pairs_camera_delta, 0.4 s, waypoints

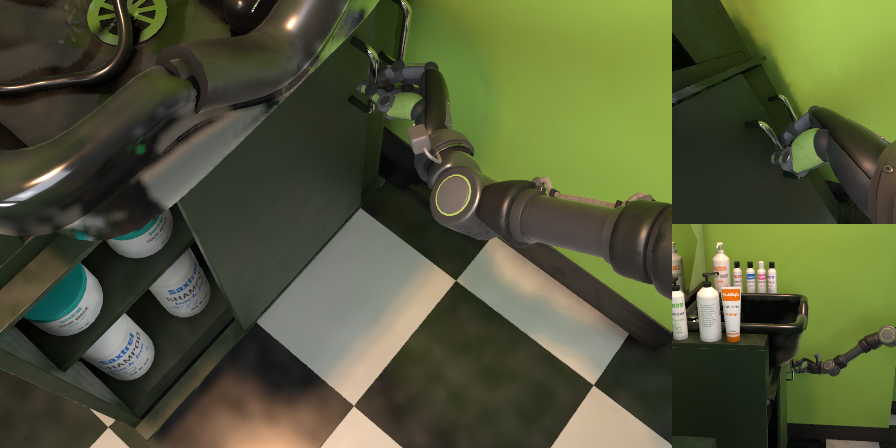R 48 -173 835, -80 -33 51, 53 -78 33, 4, tips 16 36 113, 25 55 111, 6 57 114, -11 54 112, -28 77 99. Camera 1259, 0 -39 -92

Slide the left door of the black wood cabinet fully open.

position x=+8 y=-8 z=+4 rotation rx=+0.0 ry=+0.1 rz=+0.2 grip=-4 thumb thumb_x=+2 thumb_y=+17 thumb_z=-7 index index_x=-1 index_y=-6 index_z=-2 middle middle_x=+0 middle_y=-4 middle_z=-2 ring ring_x=+0 ring_y=-4 ring_z=-2 little little_x=+0 little_y=-1 little_z=+0
